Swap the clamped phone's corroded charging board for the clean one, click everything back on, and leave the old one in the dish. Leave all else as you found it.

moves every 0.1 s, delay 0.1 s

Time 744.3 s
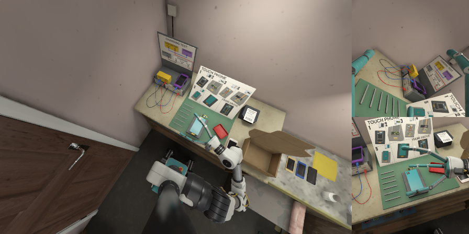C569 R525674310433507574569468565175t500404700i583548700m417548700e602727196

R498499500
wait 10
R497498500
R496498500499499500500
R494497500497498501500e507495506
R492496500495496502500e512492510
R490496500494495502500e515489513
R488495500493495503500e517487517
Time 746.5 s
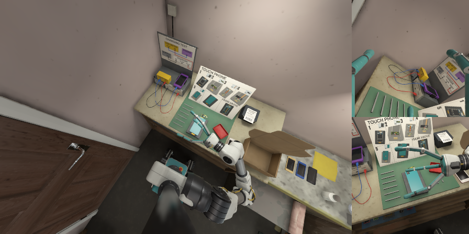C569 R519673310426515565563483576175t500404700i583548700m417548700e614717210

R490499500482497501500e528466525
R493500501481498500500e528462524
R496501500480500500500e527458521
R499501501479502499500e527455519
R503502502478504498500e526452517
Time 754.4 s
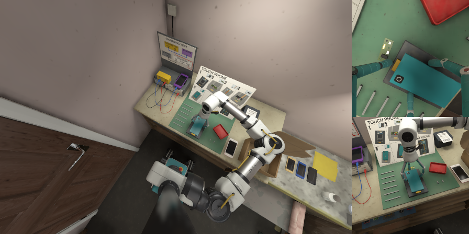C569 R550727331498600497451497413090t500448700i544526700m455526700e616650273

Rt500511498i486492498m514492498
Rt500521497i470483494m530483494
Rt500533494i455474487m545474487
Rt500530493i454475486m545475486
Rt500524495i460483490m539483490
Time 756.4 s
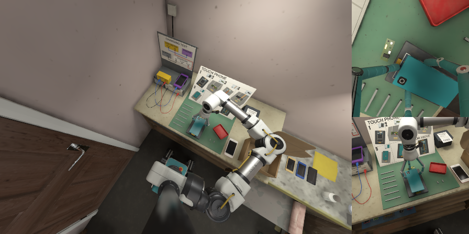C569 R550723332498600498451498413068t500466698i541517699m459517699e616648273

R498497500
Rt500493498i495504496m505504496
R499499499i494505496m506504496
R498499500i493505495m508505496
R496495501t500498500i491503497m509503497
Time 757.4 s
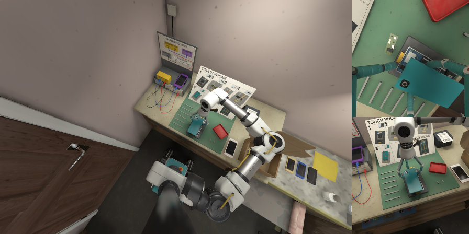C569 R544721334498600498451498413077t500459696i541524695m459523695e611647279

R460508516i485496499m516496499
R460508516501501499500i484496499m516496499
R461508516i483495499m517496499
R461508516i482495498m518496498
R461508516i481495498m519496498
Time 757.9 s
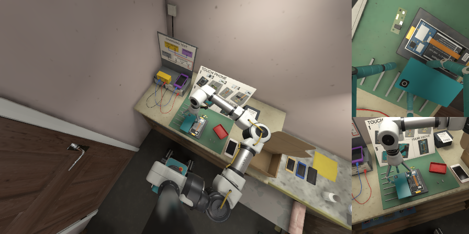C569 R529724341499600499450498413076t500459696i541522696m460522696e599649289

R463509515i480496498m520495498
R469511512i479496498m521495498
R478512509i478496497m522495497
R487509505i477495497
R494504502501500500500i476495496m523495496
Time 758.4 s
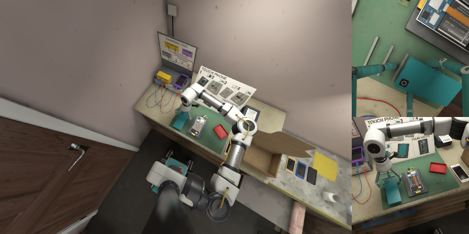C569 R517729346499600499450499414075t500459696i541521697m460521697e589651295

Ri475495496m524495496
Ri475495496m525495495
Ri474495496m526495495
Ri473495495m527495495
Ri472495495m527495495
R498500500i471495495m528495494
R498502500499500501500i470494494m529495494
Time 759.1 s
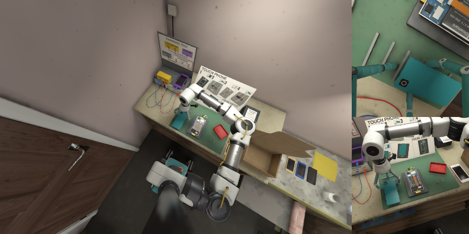C569 R516730346499600499450499413075t500459696i540521697m460521697e589651295

R499505500497500502500i469494494m530494494
R499508499495501503500m531494494
R499510499494501504500i468494493m531494493
R499510500494501504500i467494493m532494493
R499509500495501504500i466494493m533494493
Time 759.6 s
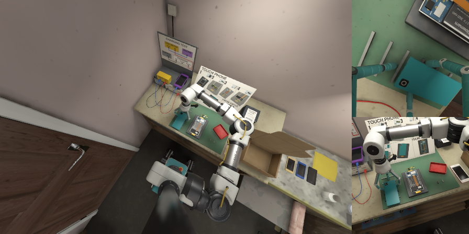C569 R516733346495600493449492414075t500459696i540521696m460521696e589655295

Ri465494492m534494492
Ri464494492
Rm535494492
Ri463493492m536494492
Rt500500501i462493491m536494491
Ri461493491m537494491
R499499500500500500500i460493490m538494490
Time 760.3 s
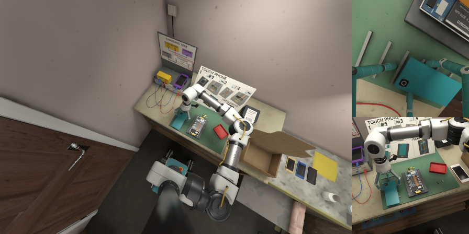C569 R516733346493599492449489415075t500459696i540521696m460521696e589656296

hold
Ri459493489m539494490
Rm540494490
R499499499500500500500i458493490
Ri457493489m541494489
hold
Ri456493489m542494489
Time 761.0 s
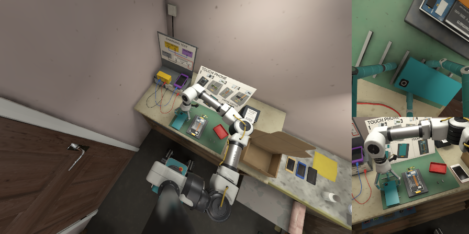C569 R516733346493599492449490415074t500459696i540521696m460521696e589656295

Rt500496504i457494494m541495495
Rt500489505i462498497m537499497
R499500500t500484504i465500497m534501498
Rt500483502i466500496m534500496
Rt500482501i467498496m533497496
Rt500482500i469498495m532495495
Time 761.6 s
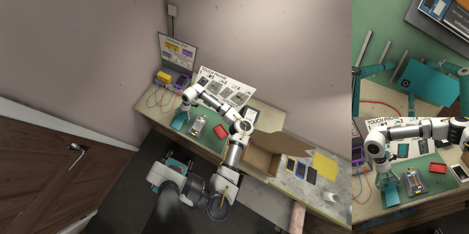C569 R516732346493600492449490415082t500455700i539526700m459528700e589656296

Rt500482500i470497495m531494495
Rt500484500i471496495m530494495
Rt500485500i472496495
Rt500485499i473496495m529494495
Ri474496495m528493495
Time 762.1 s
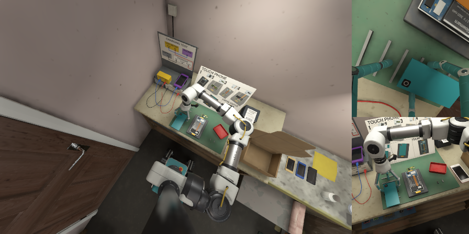C569 R516732346494600493449491415088t500446700i540527701m459528700e589656296

Ri476496495m527493495
R500502501t500491499i476496495m525493495
R500499501498500500500t500492500i477496496
R500495501t500494500i478495496m523495496
R500491500498500501500t500497500i478495496m522496496
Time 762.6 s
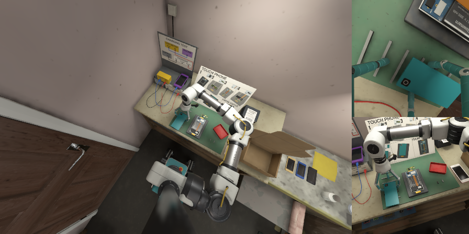C569 R516732346494599492449490415091t500440700i541527700m460525699e589655296

R500489500t500499500i479495496m520496496
R499490500t500501500i480495497m519497497
Rt500506500i481496497m518497497
R498497499t500507500i482496498m517498498
Rt500506500m516498498
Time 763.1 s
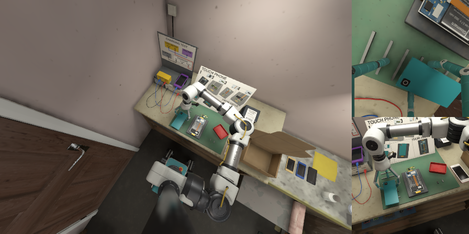C569 R516729346493599491449489415088t500444699i541526699m460524699e589654295

Ri483496498m515499498
Rt500502500i484496498m514499499
Ri485497498m514499499
R499500500500499499500i486497499m513499499
R501500504501499499500i487497499m512499499
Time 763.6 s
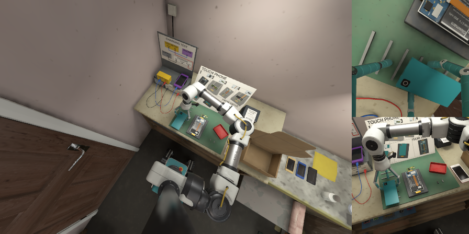C569 R516729346493599491449489415086t500447699i541525699m459525699e589654295

R503501509502498497500i488497499m511499499
R506502513504497496500i489498499
R506503514506497495500i490498499m510500499
R505504511507498495500i491498500m509500500
R502505506508499495500m508500500
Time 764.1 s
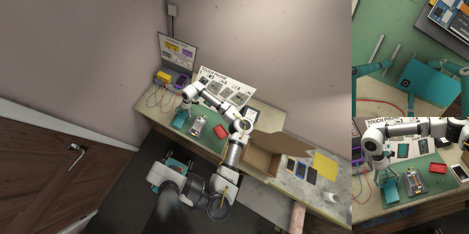C569 R518730351498600496452496413086t500448699i541525699m459526699e587653296

Ri492499500m507499500
Ri493499500m507499500
Ri494500500m506499500
Ri495500500m505498500
Ri496500500m505498499
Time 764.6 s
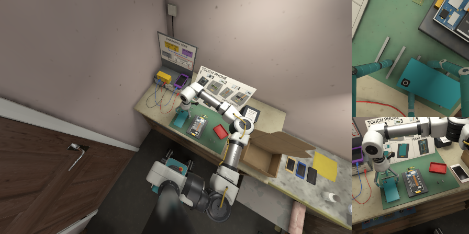C569 R519732352501600501452501412087t500448699i541525700m458527700e588652296

Ri497500500m504498499
Ri498500499m503499499
hold
R500500499i499500499m502500500
Ri499500500m501500500
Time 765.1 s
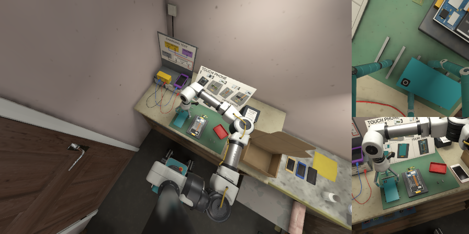C569 R519732352501600501452501412088t500448699i542526699m458526699e588652296

Ri499500500
Ri500500501m500500501
Rm499500500
Ri501499500m499500500
Ri502500500m498500500
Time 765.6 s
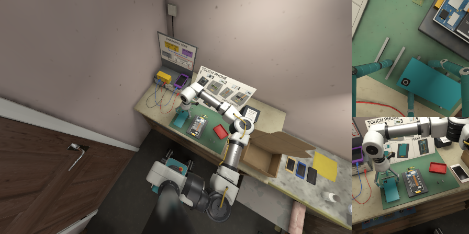C569 R519732352501600501452501412089t500448699i543526700m457526699e588652296

R498500499m498500500
R498501499501500499500
R498503499i501500500
R498505500
R498505500501500499500
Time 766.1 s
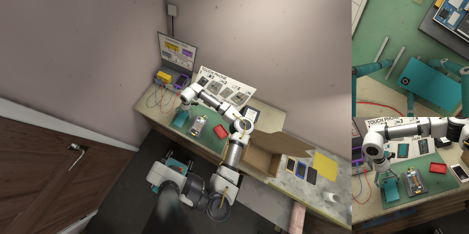C569 R519733351502600502452502412091t500448699i545526700m455526699e588652296

R498506500
hold
Rm499501500
R499504500m498501501
R499499500500500500500i500501500
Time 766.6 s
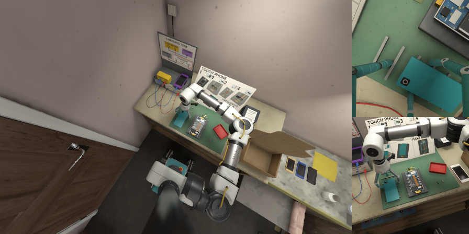C569 R518734352502600502452503412091t500448699i546526699m456526699e587653297

hold
Rm497501501
Rm497501501
hold
Rm497502500
Rm496502500
R499495499
R499490499
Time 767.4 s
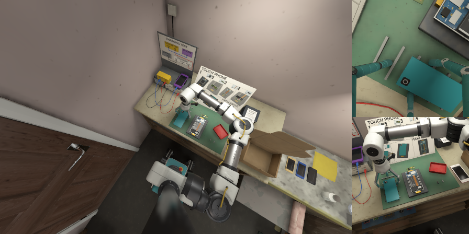C569 R518733352501600502452502412092t500448699i545526699m455526700e588653296

R499486499
R499486500m501499500
R499490500m502499500
R499494500
hold
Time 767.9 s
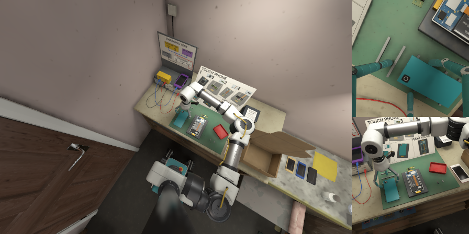C569 R519729352502600502452503412093t500448699i545526699m453527700e588650296

hold
hold
R502493492500503500500t500503500i497498500m503499500
R505488482500507500500t500509500i492495500m507496500
R512489465500513500500t500512493i490494494m510494496
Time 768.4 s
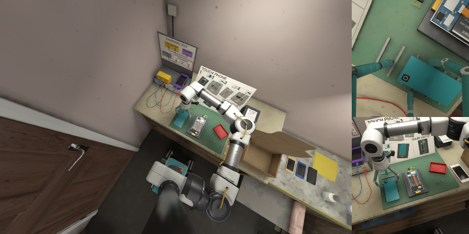C569 R519727350502600502450503414086t500451699i542525699m457525700e589649295

R517494450500519501500t500512486i490494486m510494489
R521500439499523501500t500512474i490494474m510494478
R523502434499525501500t500512475i490494474m510494472
R522503433498525501500t500506490i497498493m505497490
R521504435498525501500t500502499i497498499m503498498
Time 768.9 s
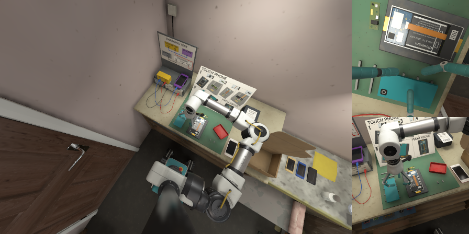C569 R528727328501600502426502432045t500471670i525514671m474515672e605649284

R517507445498521501500t500499498i500500497m500500496
R513510458498516500500t500502495i498499493m502499492
R507509475i499500495
Rt500500499i500500499m500501500
Rt500500499i499500499m501500499
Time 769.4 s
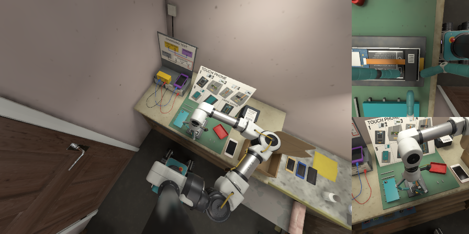C569 R533730312500600501414501449043t500472668i524514668m476514668e613651277

hold
Rt500501500
hold
R499500500
R499502500500501500500
R499505500
R500506500
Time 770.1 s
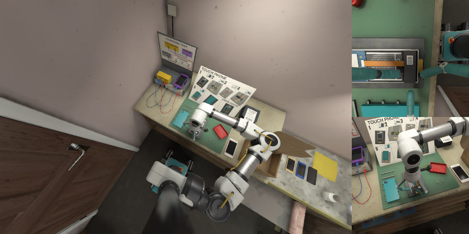C569 R533731312500600500414500450042t500473668i523514667m476514667e613651277

R500507500
R500507499
R499506499
hold
hold
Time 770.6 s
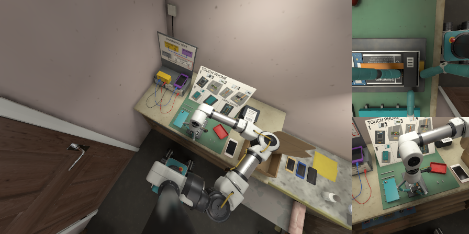C569 R533734312500600500414500450042t500473668i523514667m476514667e614653276

hold
Rt500505500i497498500m504497500
R498499500i496497500
Rt500505500m504497500
Rt500505500i496498500m504498500
R498499500t500505500i496498500m504498500
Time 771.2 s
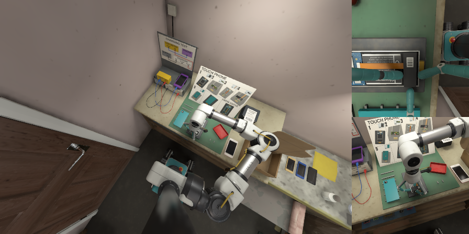C569 R533734312500600500414500450030t500479667i519511667m481511667e613653277

Rt500505500i496498500m504498500
Rt500499500i496498500m504498500
Ri501500500m504498500
Rt500503499i499499499m501499499
Rt500508497i495497497m504498497
Rt500507497m503498498
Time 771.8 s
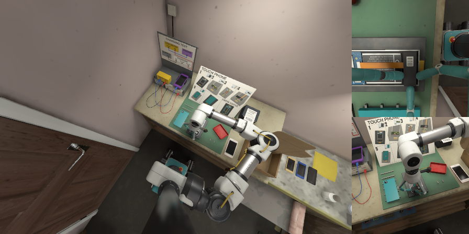C569 R533734312500600500414500450024t500481668i517510667m485508667e613653277

hold
Rm504498499
Ri495496497m505497498
Rt500504498i494496497m505497497
Rt500505498i493495497m506497497
Ri492495496m507496497
Rt500506497m508496496
Rt500507497i491494495m508495496
hold
R499499499
R499497499
R499493499
R497488500
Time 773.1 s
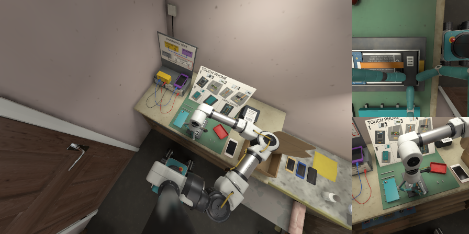C569 R533733312500600500414500450021t500484666i514511667m486508667e613653277

R493484503
R479489512t500507497i492493496m509495496e486493515
R464496522e471497528
R450502530500499500500i494493497m501499500e459501537
R443505534t500505499i497494498m497502502e452505540
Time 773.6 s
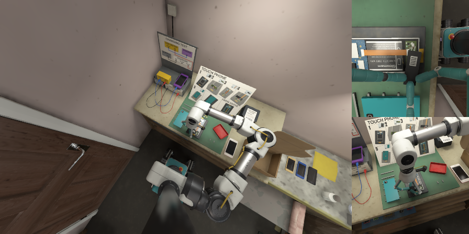C569 R524730318500600500414500450011t500485666i512511666m495503663e605651285

R441506534t500504500i498494499m496502503e449507538
R443508533t500504499e448508534
R453510528i497494498m499501501e458509525
R465512520501499501500t500505498i496494498m501500500e470509516
R479510512t500506497i495494497m502499499
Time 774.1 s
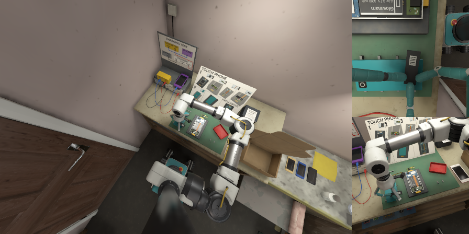C569 R504734329500600499414500449014t500485667i512511667m492505665e586653297

Rt500505498i496494498m501500500
hold
hold
hold
R499500500500498500500
R499501500500495500500
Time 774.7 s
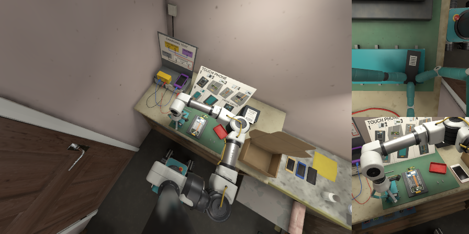C569 R502735331499600500415500448013t500485668i512511668m493505665e584654298

R498502500500492500500
R498504500500490499500
R498504500500491499500
R499505500
R499503499
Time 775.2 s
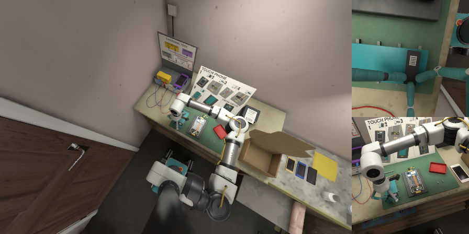C569 R502737331500600500421500439013t500485668i512511668m493505665e583655298

Rm500499500
Rt500506497i495493497m501499499
R499502499500500500500t500507497i494492496m502498499
Rt500508496i493492495m503498498
Rt500509496i492491495m503498498
R499499500
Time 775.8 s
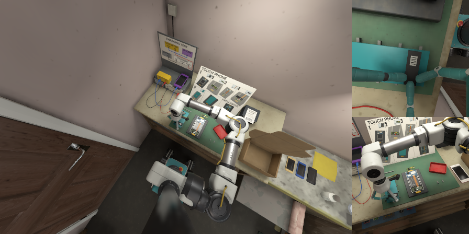C569 R501737331500600500421500438011t500486667i511512667m495502663e583655298

Ri492490495m502499499
hold
hold
Rt500509496i491490495
Rt500506496i494492496m498501501
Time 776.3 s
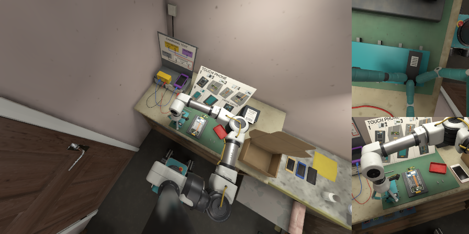C569 R502737331500600500421500438009t500487667i511512667m497501662e583655298

Rt500499498i500496498m491505503
Rt500492500i507500500m485509505
Rt500491501i509501500m485509504
Rt500491502i510501501
Rt500496501i507500501
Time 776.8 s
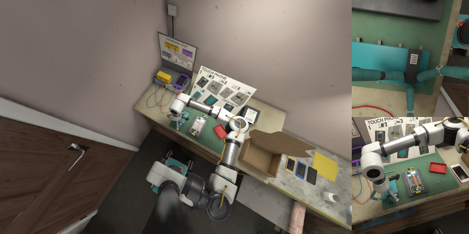C569 R502737331500600500421500438031t500478667i519512667m481511667e583655298

Rt500499500
Rt500501500i499500500
R499496499
R499492499
R499491499
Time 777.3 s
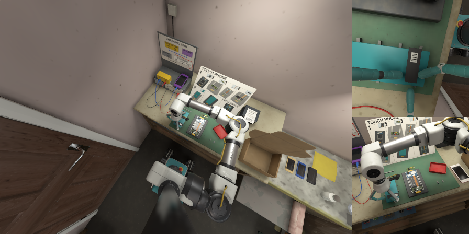C569 R502736331500600500421500438033t500477668i520512667m480512667e584655298

R499493499
hold
hold
R499499500
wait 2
R509498499500498500500t500501500m501500500
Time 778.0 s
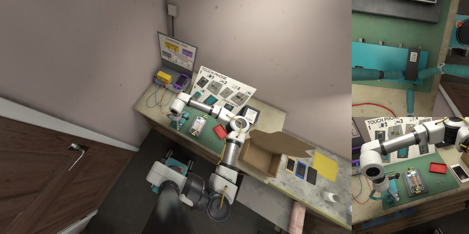C569 R502735331500600500421500438033t500477668i520512667m480512667e584654298

R520497498500495500500
R537495498500491500500t500503498i496498498m504498498
R549493497500489500500t500502500i498499500m502499500
R557492496500487500500t500501500i499499500m501499500
R561492495500486500500t500504499i497498499m504498499
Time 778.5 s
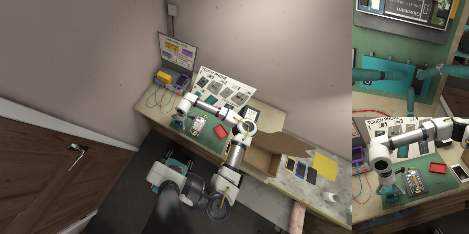C569 R516733330500600500429500430028t500480667i518511667m483510667e596653291

R563492495500485499500t500501500i500499500m500499500
R563492496500485499500t500503499i496498499m504498499
R562492496500486499500t500500501i499500501m499500501
R559493496500487499500t500502500i498499500m502499500
R549498496499489499500t500499501i501500501m499501501
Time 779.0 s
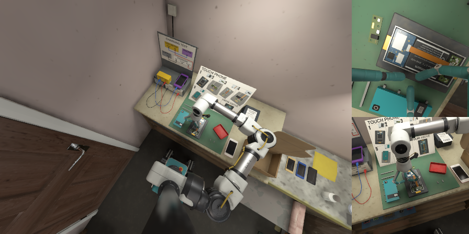C569 R541730329500600501444500417022t500482667i515509667m485509667e613651277

R536503497499491499500
R520504498
R509503499
hold
hold
